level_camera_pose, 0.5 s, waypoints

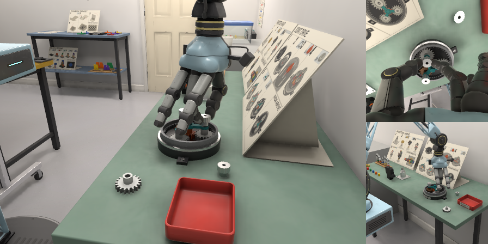R 53 229 573, -1 100 -1, -64 -1 -77, 18, tips 0 -22 174, 30 120 160, 0 20 177, -30 119 162. Camera 313, 0 40 92, 100 -1 0
R513557393499600499436499423018t500500500i500500500m500500500r500500500

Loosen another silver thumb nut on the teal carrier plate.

R514557393500600499512500401003t500534482i500485510m500450468r500485510
